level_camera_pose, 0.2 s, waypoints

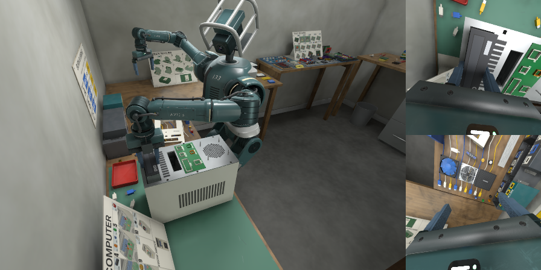R -353 438 1233, 0 100 1, -61 0 -79, 110. L -174 495 492, 0 100 0, 93 0 37, 41. Base. Camera 759, 1 60 80, 100 -2 0
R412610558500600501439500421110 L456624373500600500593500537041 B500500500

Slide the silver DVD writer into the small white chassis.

R412609559500600501438500421110 L457623373500600500593500537056
